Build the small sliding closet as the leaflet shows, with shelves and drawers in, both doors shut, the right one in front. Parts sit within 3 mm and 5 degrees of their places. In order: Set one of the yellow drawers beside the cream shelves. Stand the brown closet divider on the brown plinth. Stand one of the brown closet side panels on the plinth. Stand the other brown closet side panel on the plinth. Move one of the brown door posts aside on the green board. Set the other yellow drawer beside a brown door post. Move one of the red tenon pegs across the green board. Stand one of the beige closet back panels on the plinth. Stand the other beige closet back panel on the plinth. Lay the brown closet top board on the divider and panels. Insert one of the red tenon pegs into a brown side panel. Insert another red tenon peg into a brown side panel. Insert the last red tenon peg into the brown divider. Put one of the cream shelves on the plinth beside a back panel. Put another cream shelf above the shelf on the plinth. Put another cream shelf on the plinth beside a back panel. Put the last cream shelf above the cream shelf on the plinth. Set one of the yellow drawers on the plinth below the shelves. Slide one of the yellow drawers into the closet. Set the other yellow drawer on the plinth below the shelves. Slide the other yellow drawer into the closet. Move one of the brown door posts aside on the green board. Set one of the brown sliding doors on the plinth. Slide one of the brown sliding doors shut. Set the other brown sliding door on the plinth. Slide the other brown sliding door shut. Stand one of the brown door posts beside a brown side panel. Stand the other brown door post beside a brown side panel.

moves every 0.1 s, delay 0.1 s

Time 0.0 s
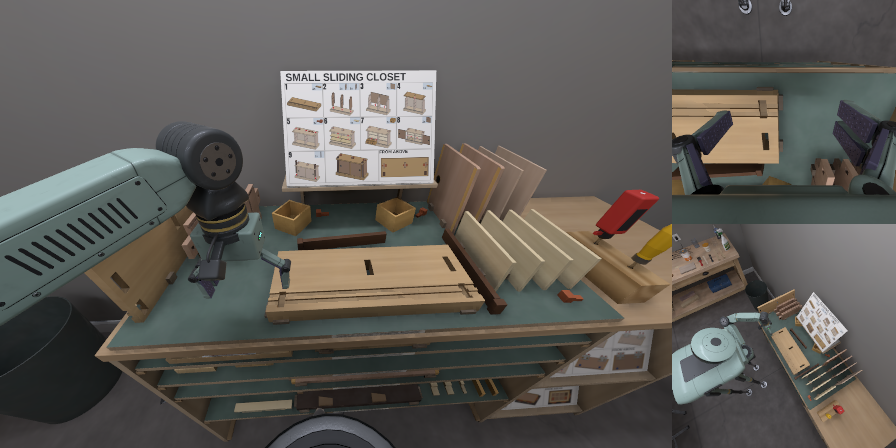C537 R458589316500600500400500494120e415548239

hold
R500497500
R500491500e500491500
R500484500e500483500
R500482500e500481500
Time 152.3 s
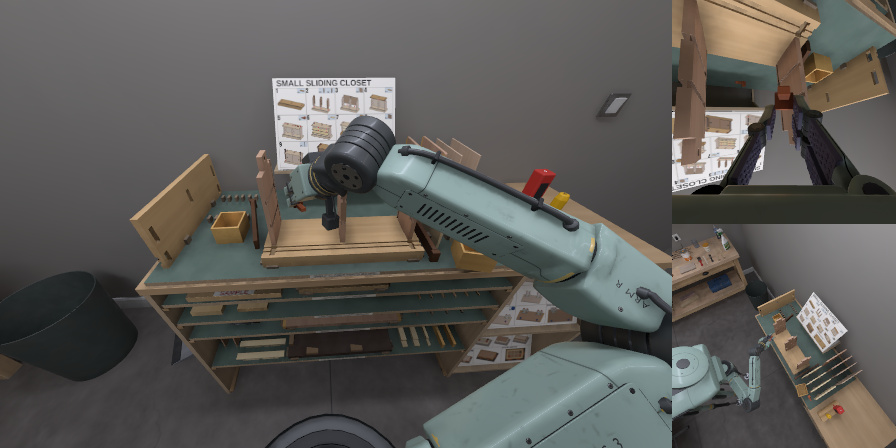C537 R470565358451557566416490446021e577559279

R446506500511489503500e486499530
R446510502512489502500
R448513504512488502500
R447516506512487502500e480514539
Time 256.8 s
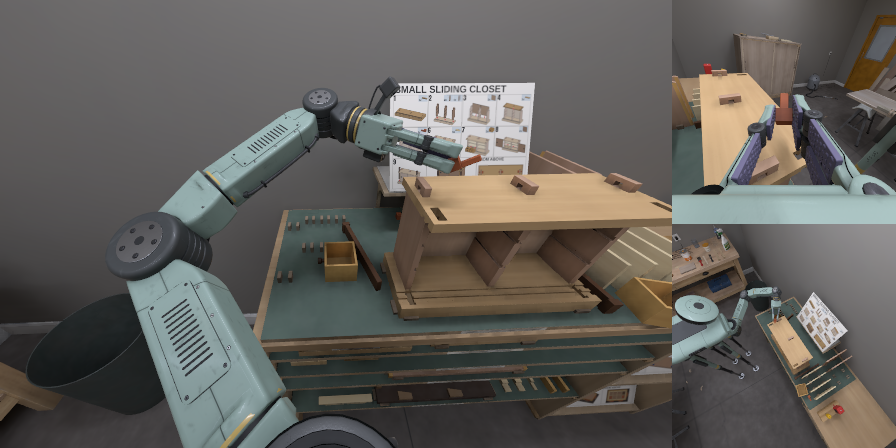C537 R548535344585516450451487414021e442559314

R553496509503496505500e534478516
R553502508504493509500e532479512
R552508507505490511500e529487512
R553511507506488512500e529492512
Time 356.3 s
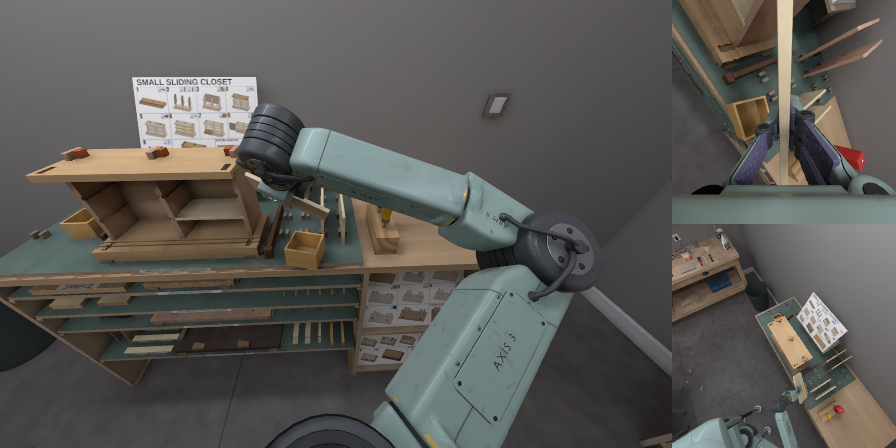C537 R464572360489566574533432566009e558552304

R457508491516497491500e461487529
R454507498517498492500e452491535
R452507502518498493500e444496537
R452506502518498493500e441491529
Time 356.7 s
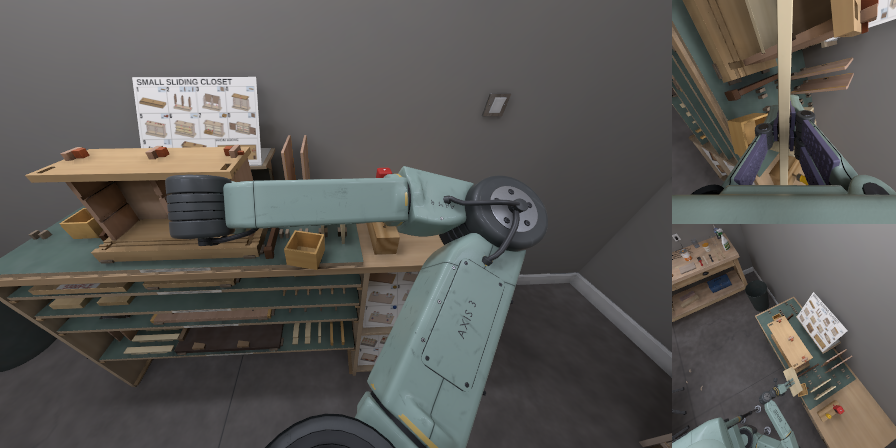C537 R445576358494547588522415548009e539548317

R451506501518498492500e437486522
R451506502518499492500
R452506502518499492500
R453506503518499492500
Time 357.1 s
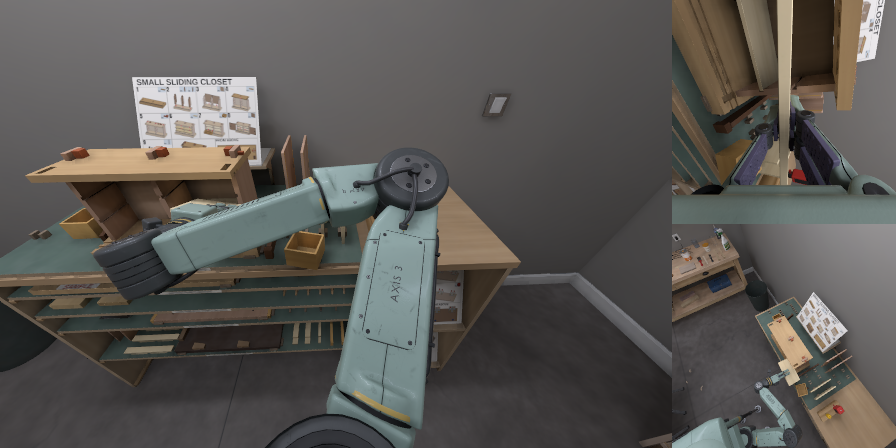C537 R424578359496523597511403524009e511542325

R455506503517498493500
R458506503515498493500
R470504505510499495500
R482502507506500497500
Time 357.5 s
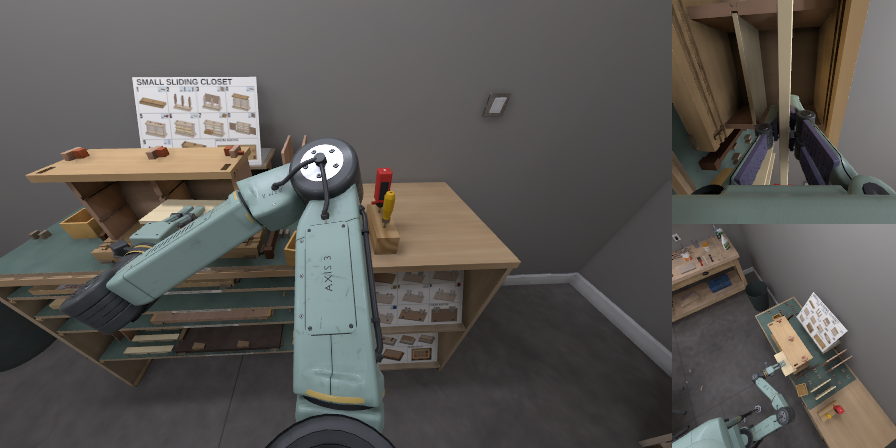C537 R408580360495502600501400502009e488542326

R494501507
R499501506501500499500
hold
hold
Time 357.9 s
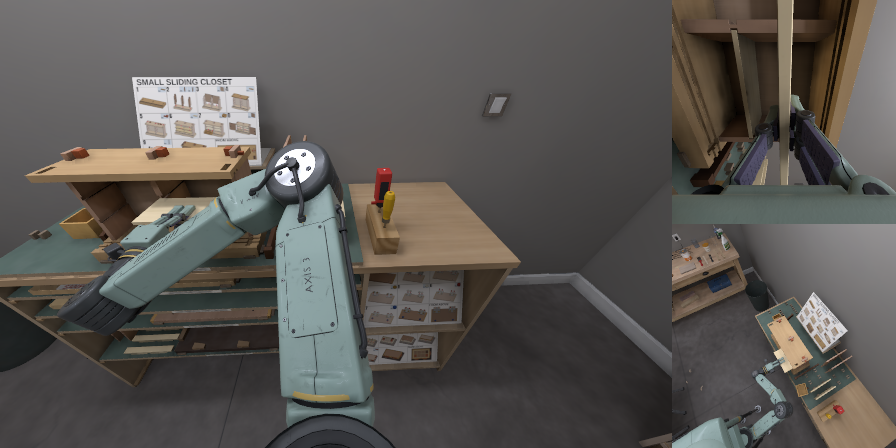C537 R406581362496500600500400500009e486543326

R500499500
hold
hold
hold
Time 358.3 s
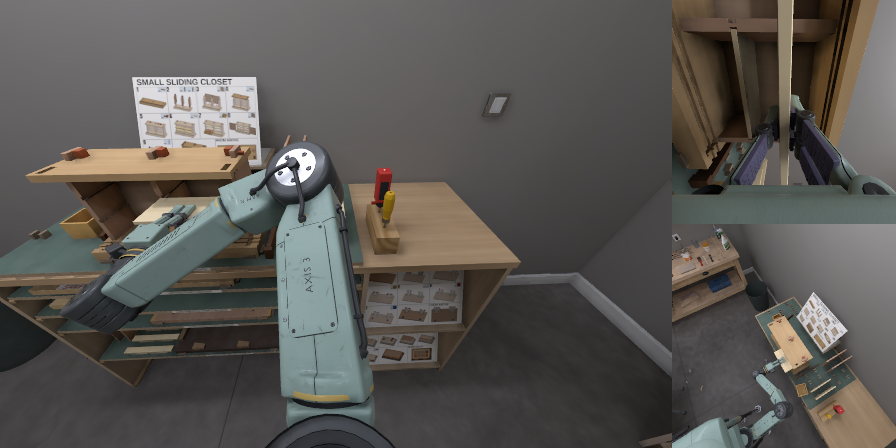C537 R406581362496500600500400500009e487542326

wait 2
R500500502
R500499504
R501499505501499501500
R501499505
R500500506
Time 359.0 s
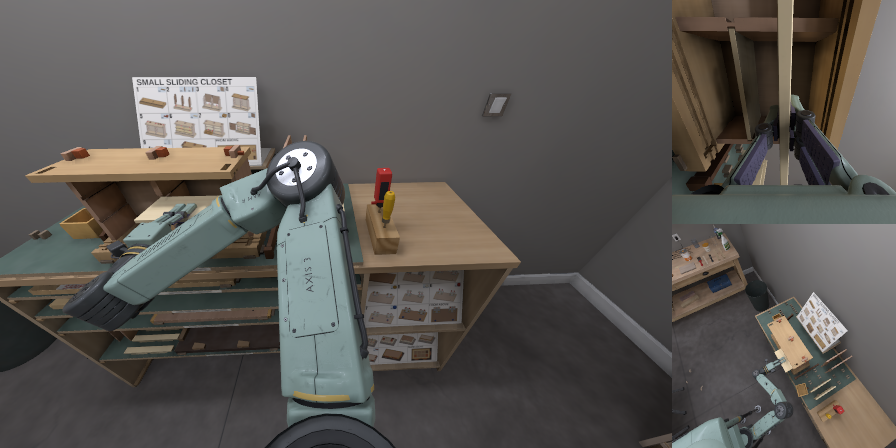C537 R406581364495499600501400499009e488542326

R499500506
R500500505
R500500504
R500500503
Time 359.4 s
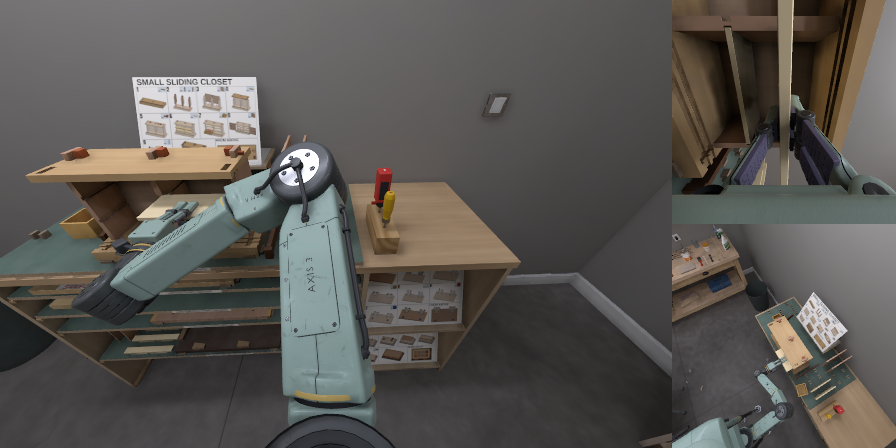C537 R406581366495499600500400499009e488543326

hold
hold
hold
R500500503
R500500507
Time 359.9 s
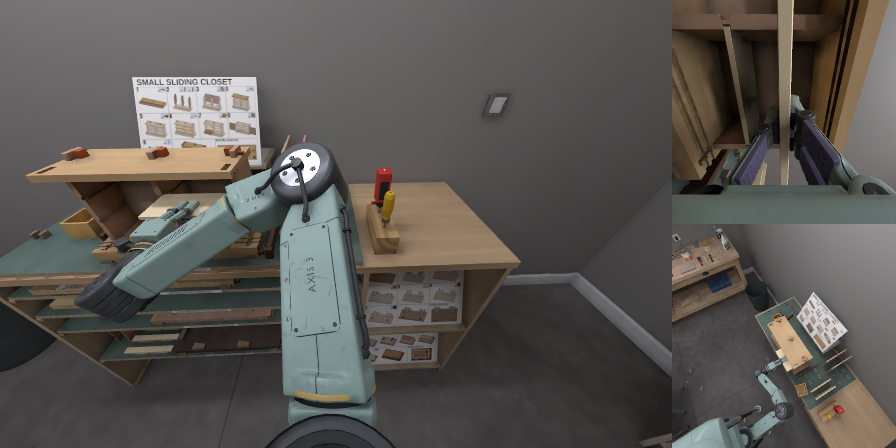C537 R406581367495499600500400499009e488543326

R499500516
R498500525
R499500533
R499500535
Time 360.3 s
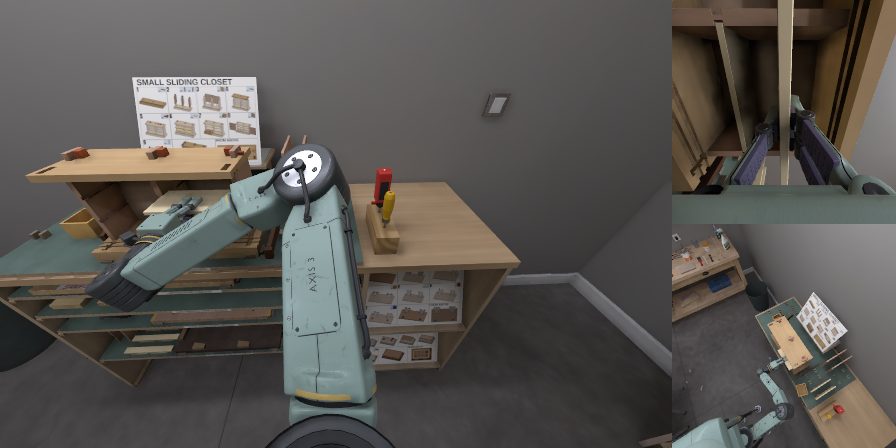C537 R405581375495499600500400499009e490544327

R499500533
R499500528
R499500522
R499500514
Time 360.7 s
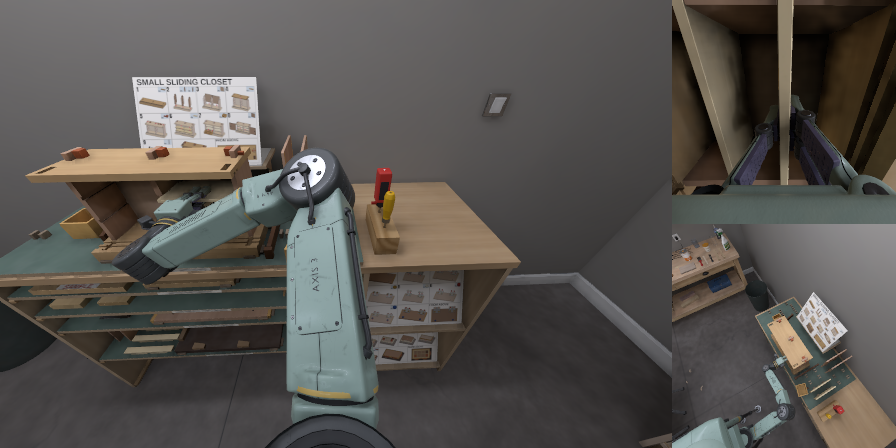C537 R405581388495499600500400499009e491546328

R500500508
R500500504
R500500502
hold
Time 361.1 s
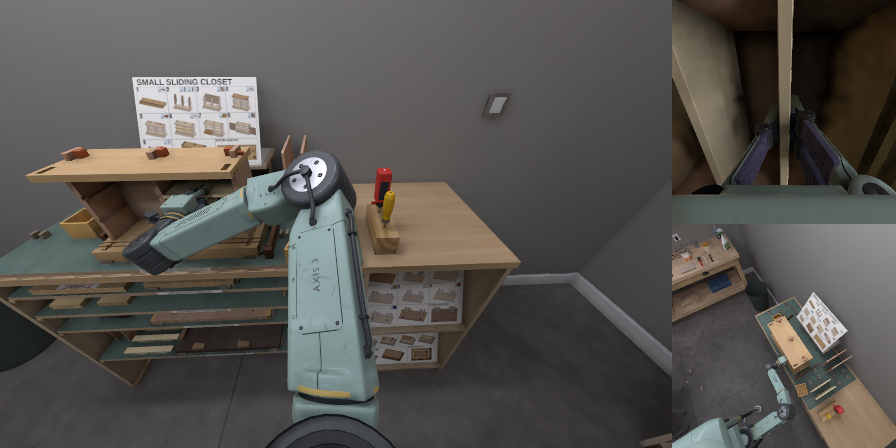C537 R404581392495499600500400499009e491546328

hold
R500500500500500500518
hold
hold
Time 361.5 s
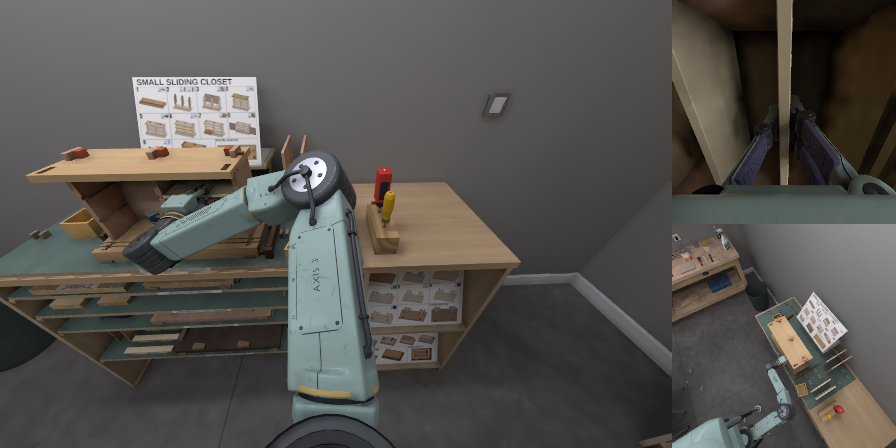C537 R404581392495499600500400499015e491547328

hold
hold
hold
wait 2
R500500494
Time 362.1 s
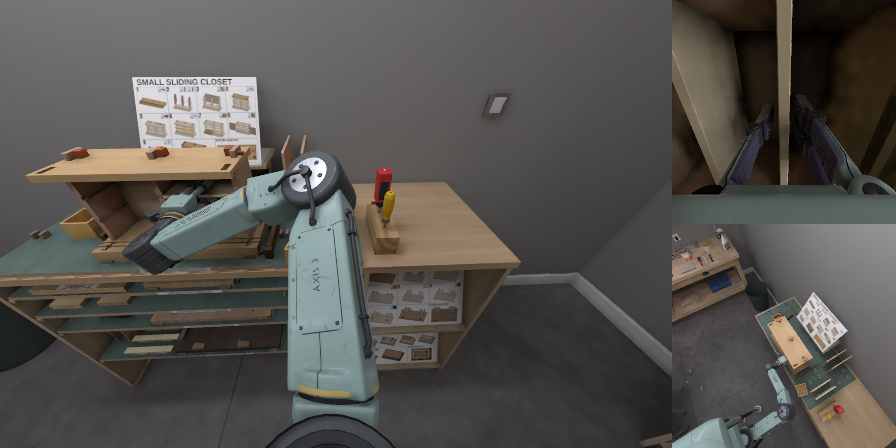C537 R404581392495499600500400499027e491547328

R501500486
R502500475499500500500
R504500467498501501506
R508500466496501503500
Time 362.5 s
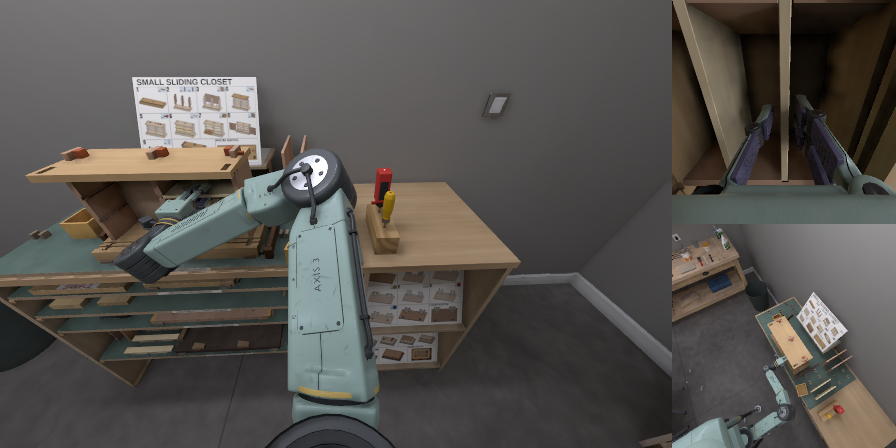C537 R405581382495500600501400501028e491545328

R514502471493502506500
R522503478490503509500
R526504483487503511500
R529504485485503512500
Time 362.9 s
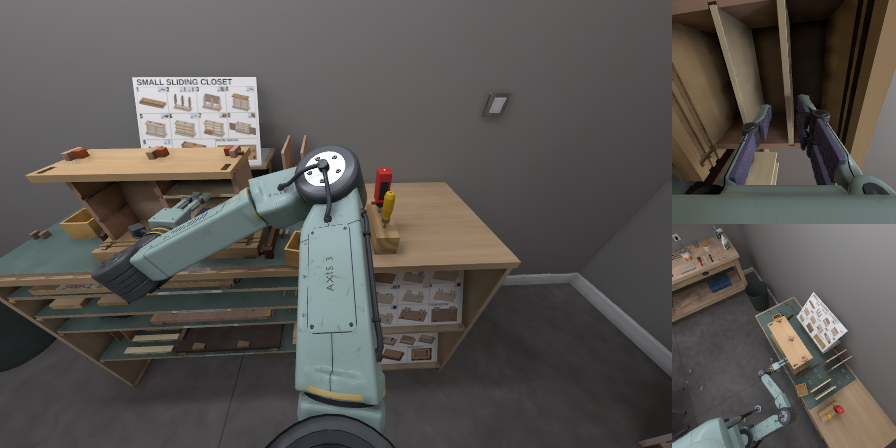C537 R413582372497514599512402514033e499544327

R529504485485503513500
R528505486486504513500
R528505486486504512500
R529504488485504512500
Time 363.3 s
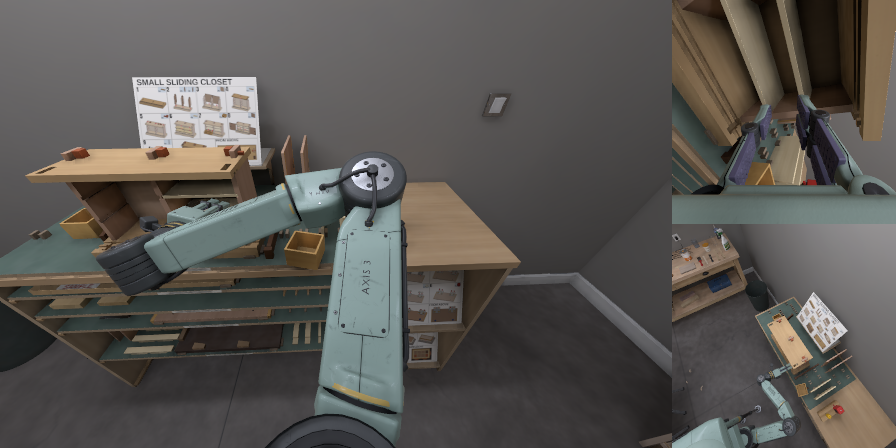C537 R427584364496536593533412535033e514548327

R529502491485504512500
R529500497485505512500
R529497504486505512500
R529493514486506511500
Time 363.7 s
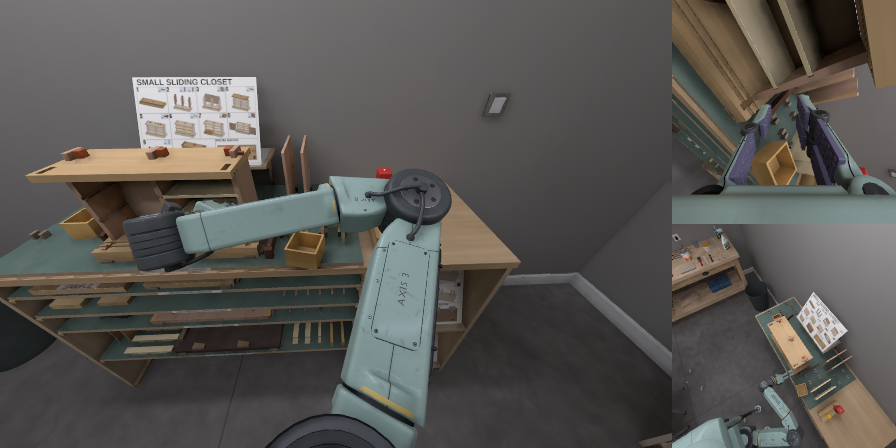C537 R439583364494554584549429549033e530554325

R530489522485507511500
R530486529485508510500
R530485532486508510500
R527487530486509509500
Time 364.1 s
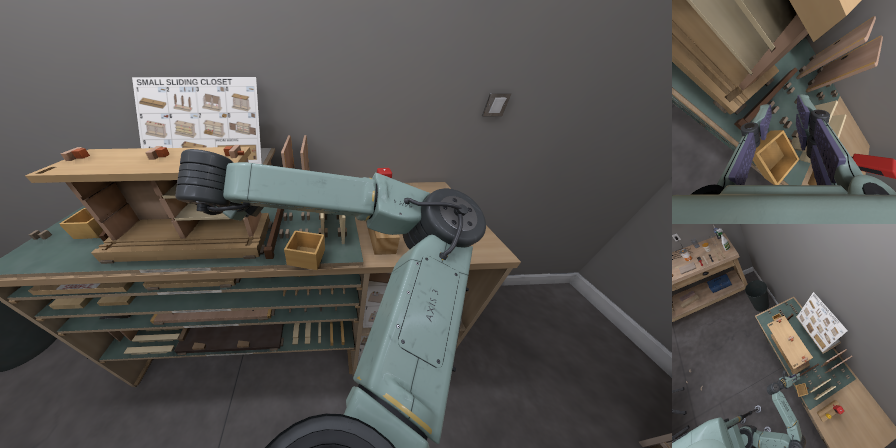C537 R450578375494569573563446556033e541560322

R524490525486509509500
R517496517487510508500
R513502511487512507500
R513507512488512505500
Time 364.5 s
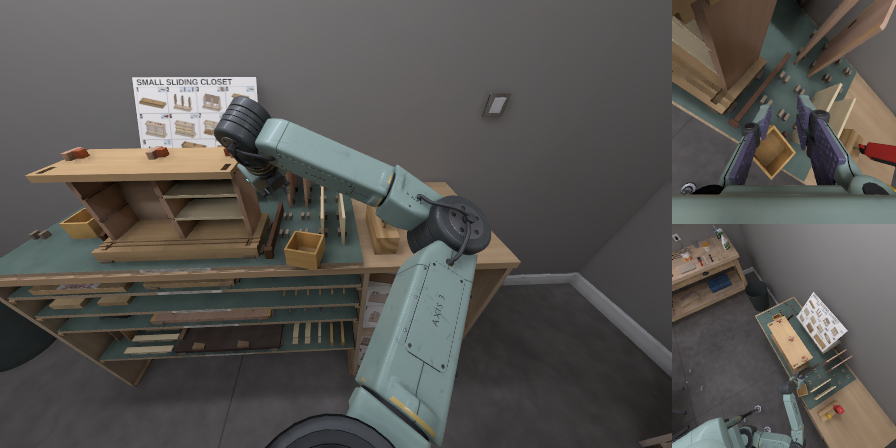C537 R459577383495583556578468554033e541562322

R517510517488513504500e496496501
R521512520487514503500e496490499
R521511520487514503500e493493502
R521511521487514503500
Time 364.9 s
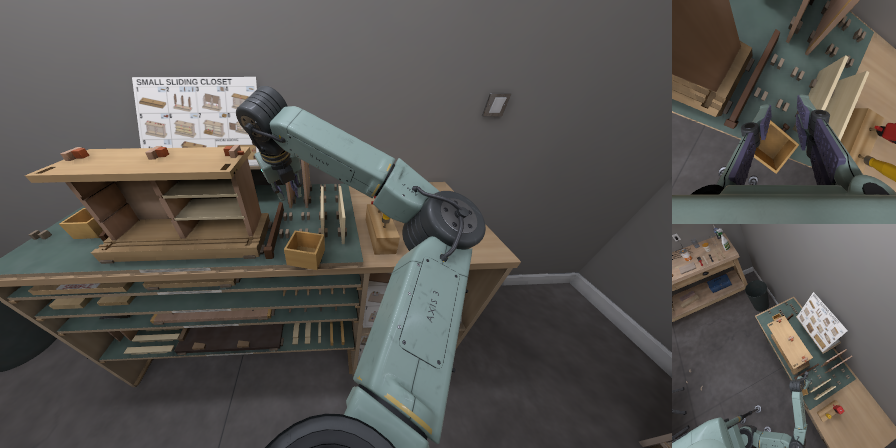C537 R467581392500592540589482542033e539560323

R521512521487513503500
R521512521487513502500e487499506
R520512520488513502500e486492504
R521511521488514503500e482493507
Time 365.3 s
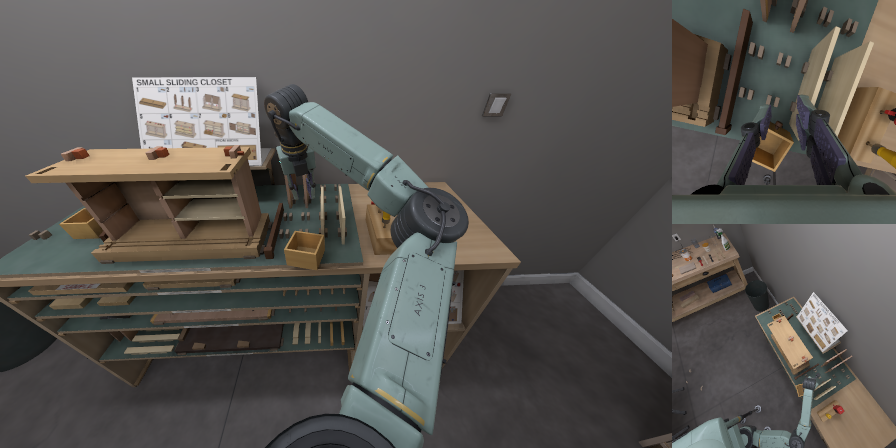C537 R476587400502598521596492526033e533559326

R521511522487514503500
R520511521488513503500
R517510518489512502500
R514507514492509501500
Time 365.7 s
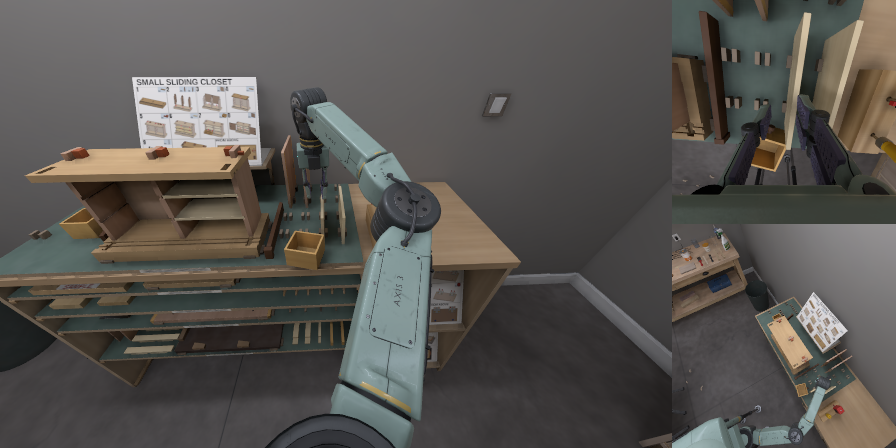C537 R484591409500600502600500508033e522560330

R508504509495506501500
R504502504
hold
hold
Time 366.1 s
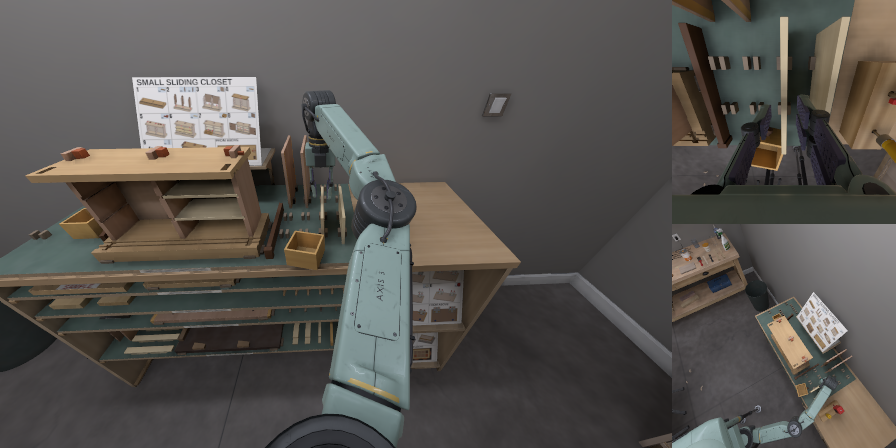C537 R485592410499600499600501505033e517560331

hold
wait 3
R500507500
R500516500
R500527501500500499500
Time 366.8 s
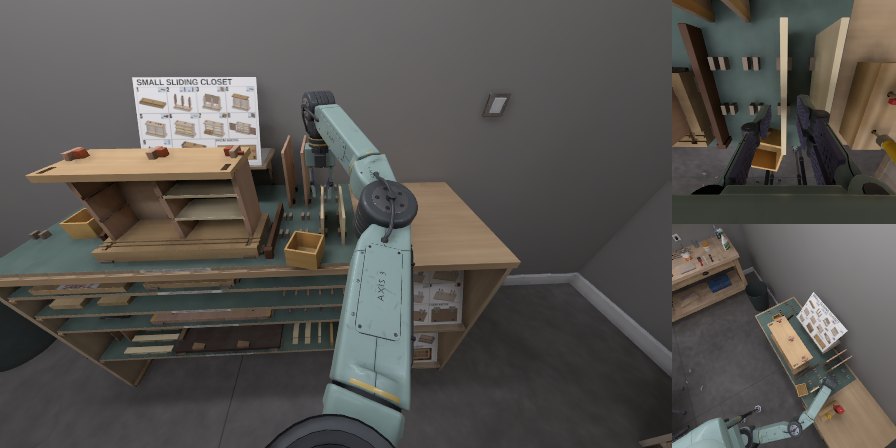C537 R485595410500600500600500505033e519561331

R499532501
R500530501501500500500
R500524501
R500515500
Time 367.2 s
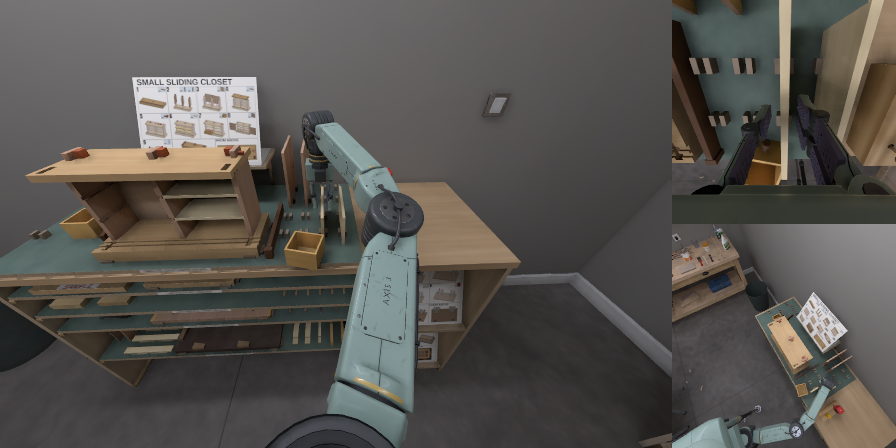C537 R485606411501600500600499505033e523568331

R500509500
hold
R500501500
R500500500500500500467
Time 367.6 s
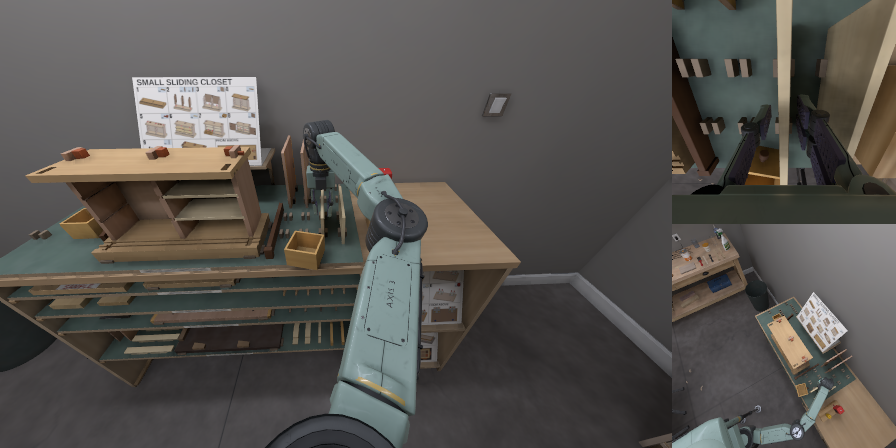C537 R485609411500600500600500505033e524569331

hold
hold
hold
hold
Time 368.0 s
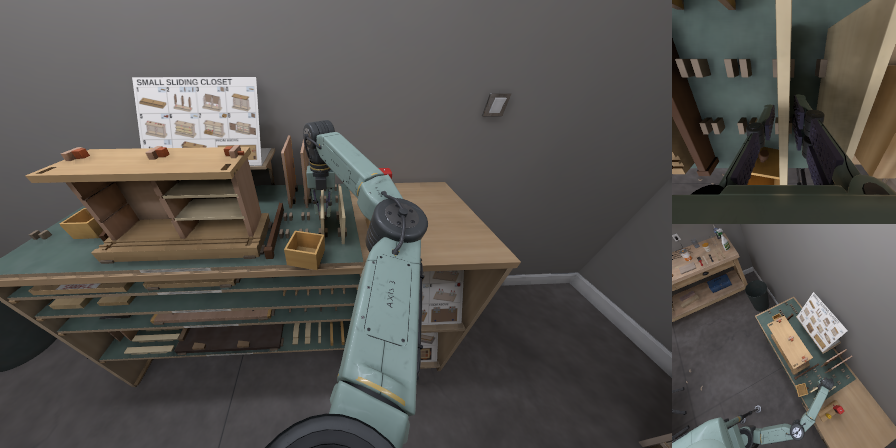C537 R485609411500600500600500505016e524569332

hold
hold
hold
hold
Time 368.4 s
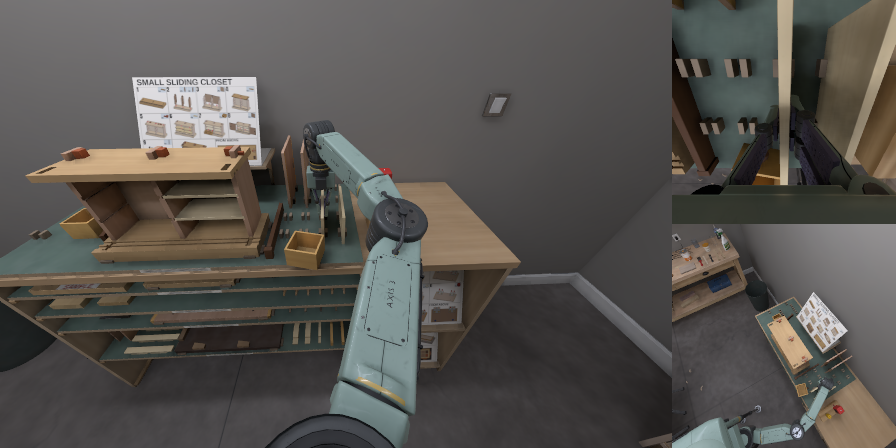C537 R485609411500600500600500505009e524569332

hold
R500492500
R500483500
R500470500503498500500
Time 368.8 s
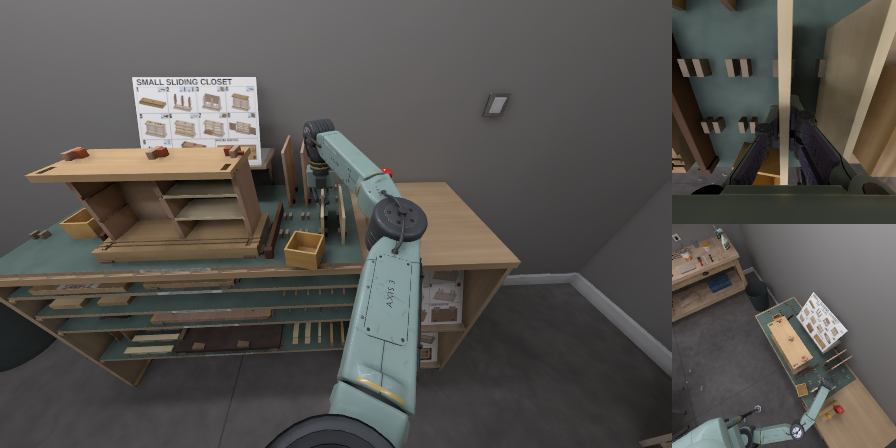C537 R485604411500600501600500505009e523567331

R500461499507496499500
R501454499512493499500
R500451498515491499500
R497457491515489499500
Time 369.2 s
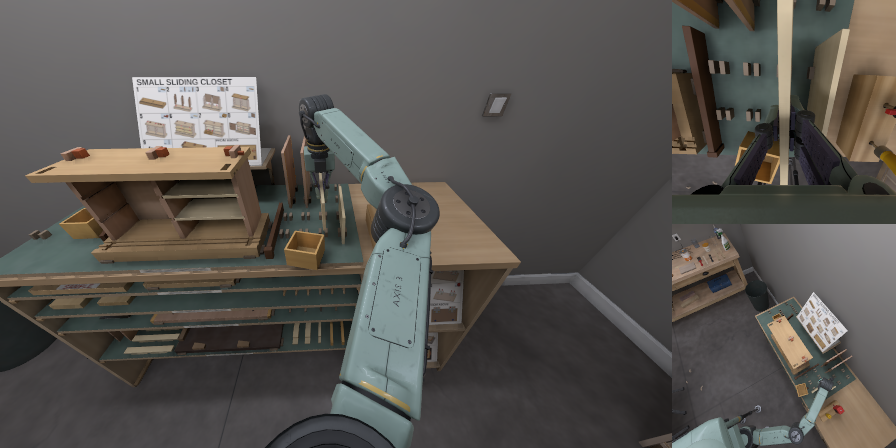C537 R485588410501599516599497514009e528558327

R493466481513487498500
R487479470510485498500
R482488461508483498500
R479495453506482498500e527504485
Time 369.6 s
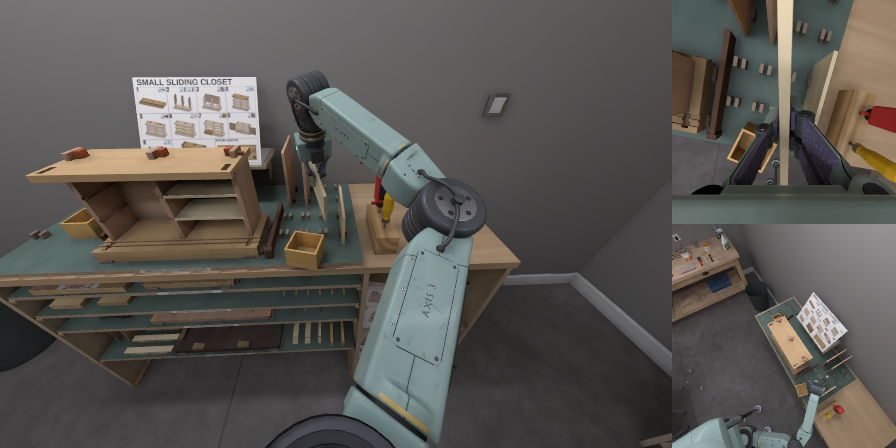C537 R480578398499594533593489534009e541554319

R478499450504482498500
R476502447504481497500
R476501448504481497500
R475501448505481497500
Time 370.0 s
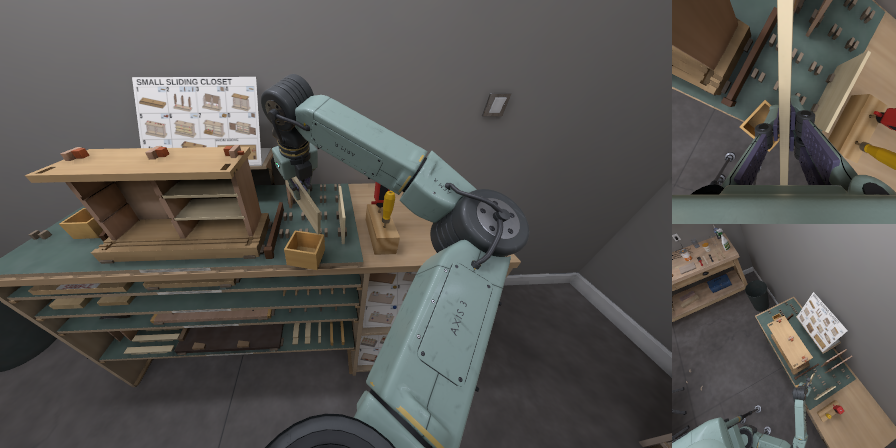C537 R469577374492591541579481559009e549555314

R475502451505482497500
R471506455506483496500
R468510462508485496500e495501505
R462516470511487496500
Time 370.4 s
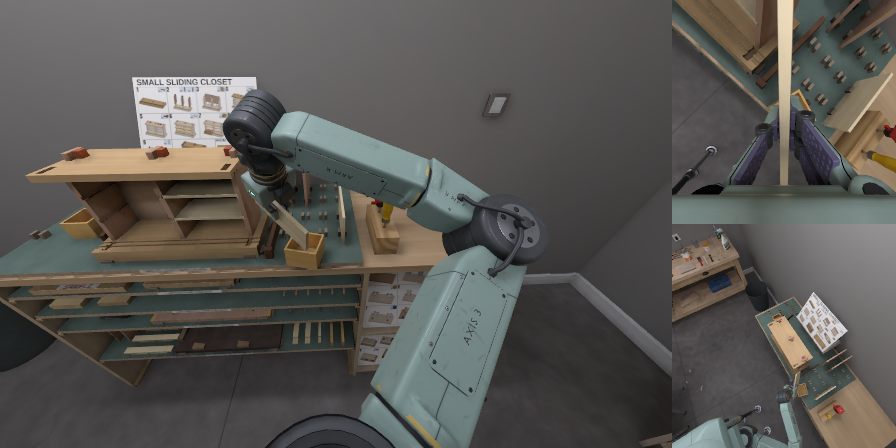C537 R457580356487586549562469572009e551555313

R458520477513489496500
R453522484515490495500
R451522489516492494500e458494524
R450519494517494493500e447500529
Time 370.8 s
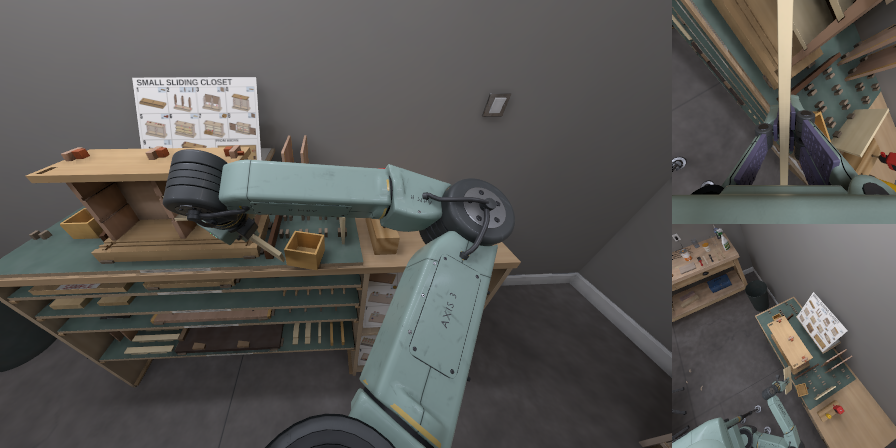C537 R440589350486577563550451571009e538552320

R448516498517495492500e438494525
R447510502517496492500e433487517
R445506504517496491500e428498517
R444505505517497490500e425502512
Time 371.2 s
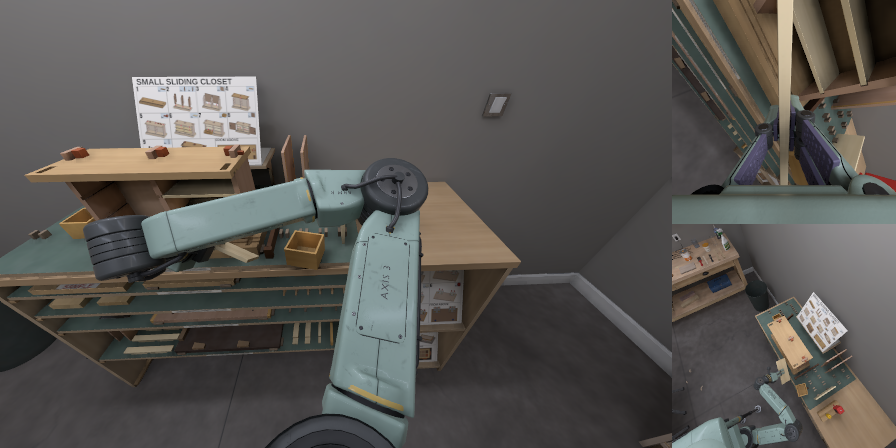C537 R418593351490560579538429559009e510549329

R444506506517498490500e425499504
R444505506518498490500
R445504506517498490500
R445505506517497490500
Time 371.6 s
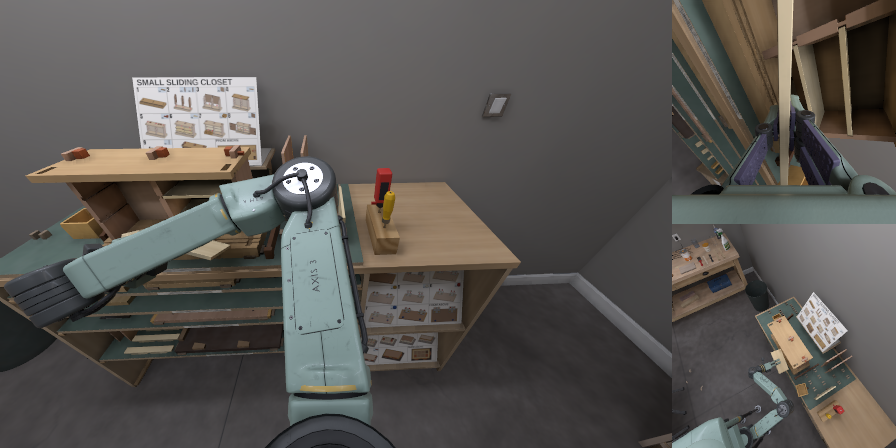C537 R394596353496540592525412540009e479549328

R444505506517497490500
R445505506517497490500e439509478
R444504506517498490500e441513475
R445504507517498490500
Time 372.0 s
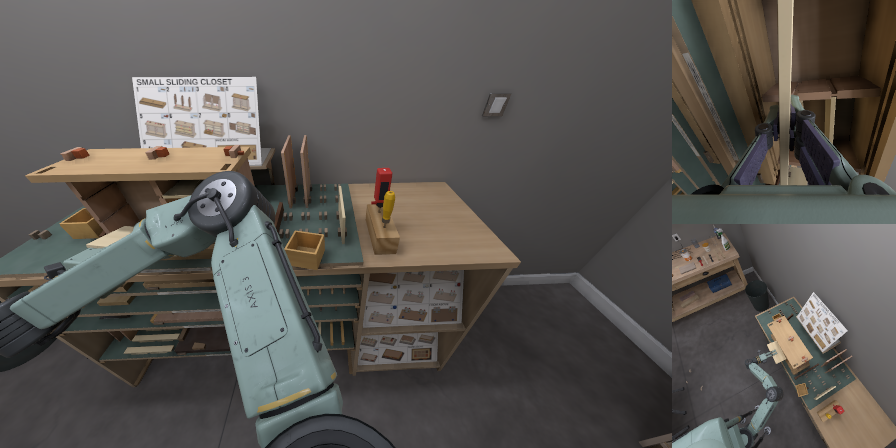C537 R367598355497514599508401514009e452553319

R451504507515497491500
R466503508511497494500
R481502509506499496500
R492501508503500498500
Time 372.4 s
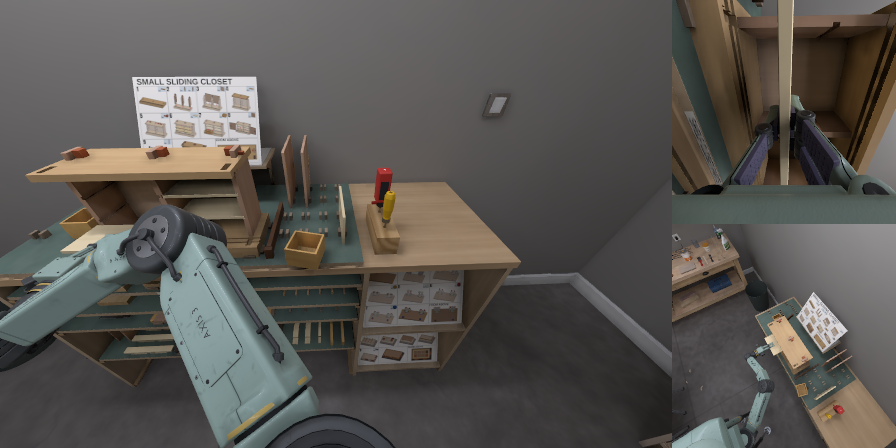C537 R355600358495501600500400501009e438561312

R497500507
hold
hold
hold
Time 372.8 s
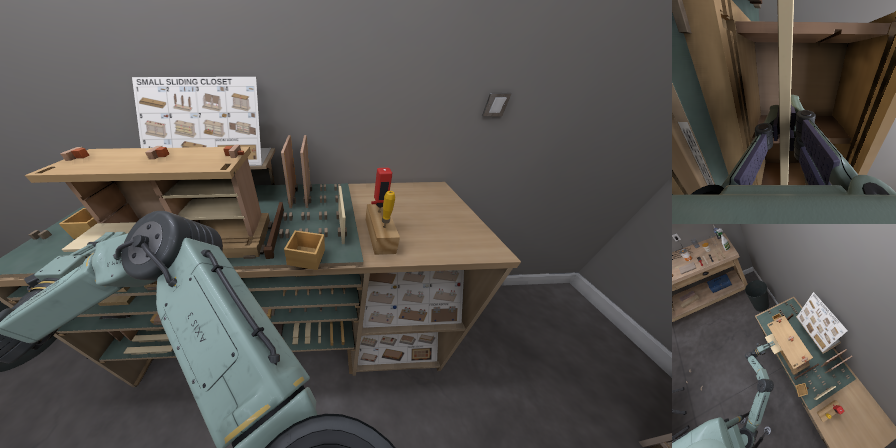C537 R354600360495500600500400500009e438562312

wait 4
R501499501
hold
R500498503
R500498504
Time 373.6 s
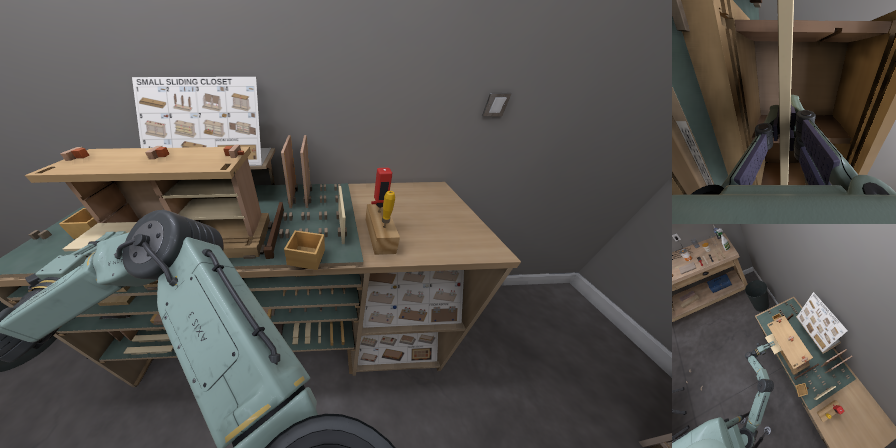C537 R354599360495500600500400500009e438562312

R500498506
R500499506
R500499506
R500500506
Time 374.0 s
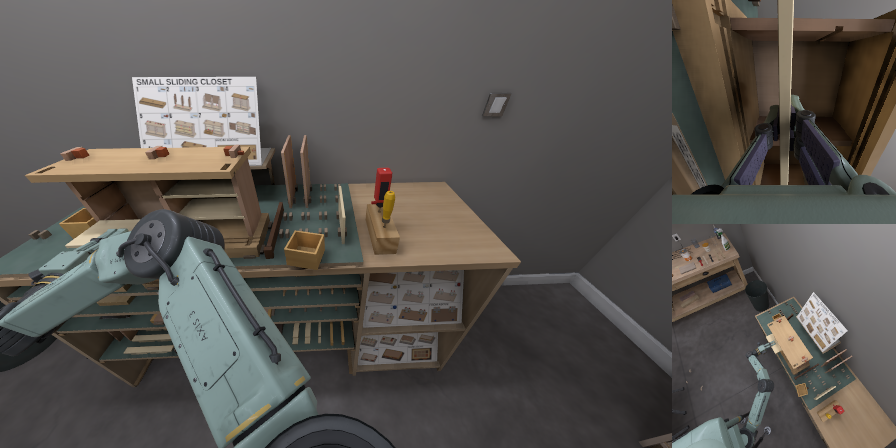C537 R354599362495500600500400500009e439562312

R500500506
R500500504
R500500502
hold
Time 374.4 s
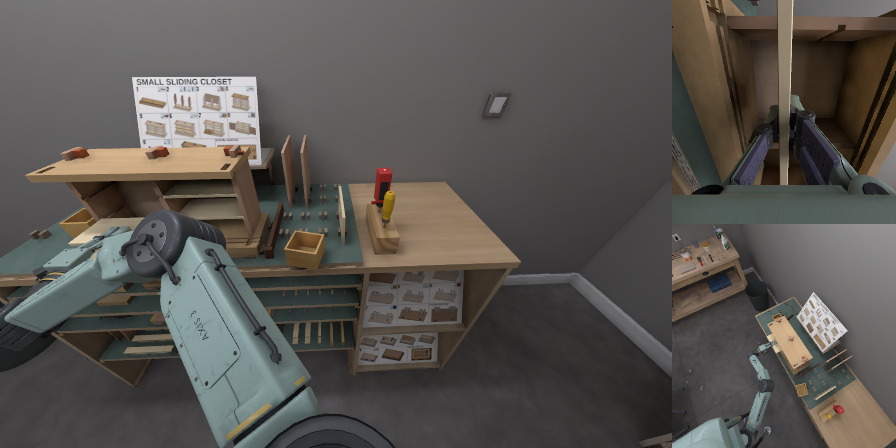C537 R354599364495500600500400500009e439562313

hold
hold
R500500503
R500500509
R499500518
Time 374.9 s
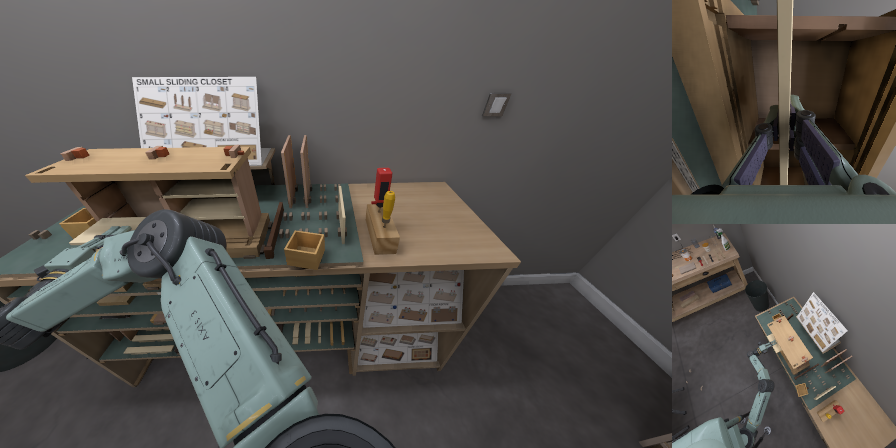C537 R354599366495500600500400500009e439562313

R499500527
R499500534
R499500536
R499500532
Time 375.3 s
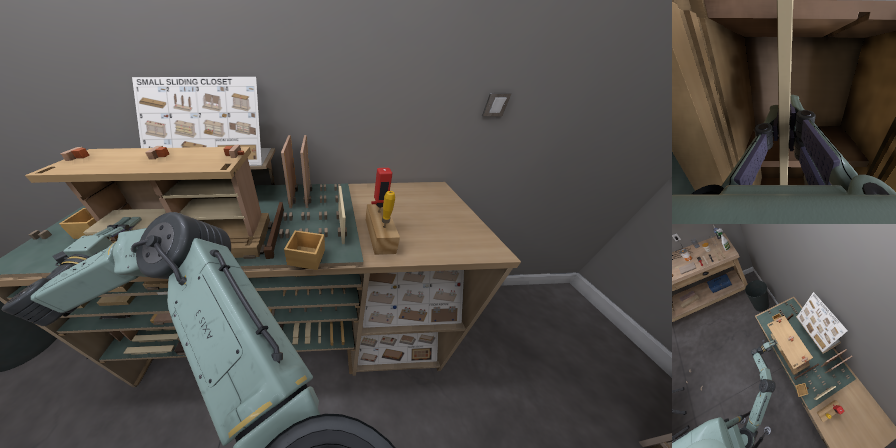C537 R353599381495500600500400500009e440565315

R499500527
R499500520
R499500513
R500500507
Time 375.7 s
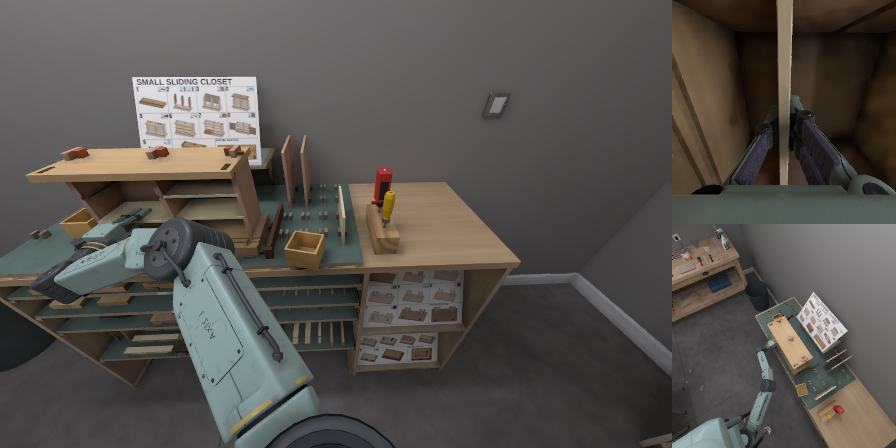C537 R353599388495500600500400500009e440567315

R500500503
R500500502
hold
hold
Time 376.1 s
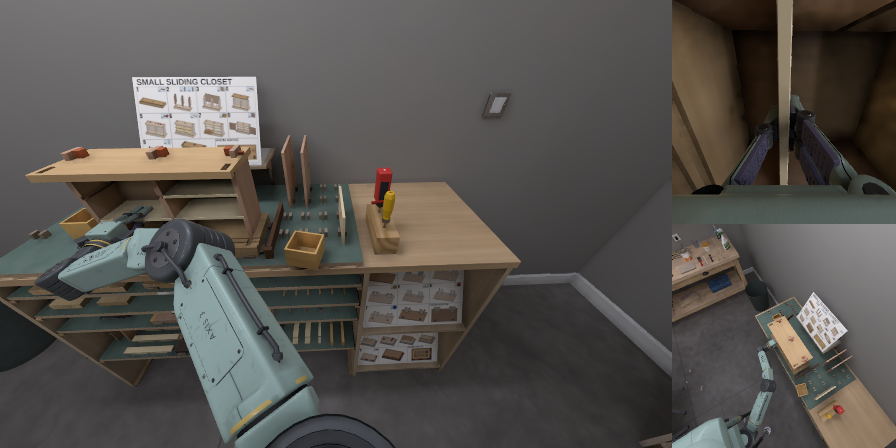C537 R353599389495500600500400500009e440568315

R500500500501500500518
hold
R500500500500500500500
hold
